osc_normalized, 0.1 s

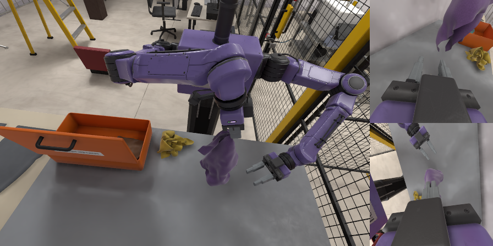R 472 58 1275, 0 35 -94, 100 -1 -1, 2. L 480 194 1025, 45 -84 -31, -89 -45 -6, 41. Base. Camera 764 -61 1657, -62 -5 -78, -14 99 4

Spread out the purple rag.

[0.000, 0.000, 0.000, 0.000, 0.000, 0.000, 0.95, -0.001, -0.063, -0.019, -0.019, 0.009, 0.006, 0.13, 0.000, 0.000, 0.000]
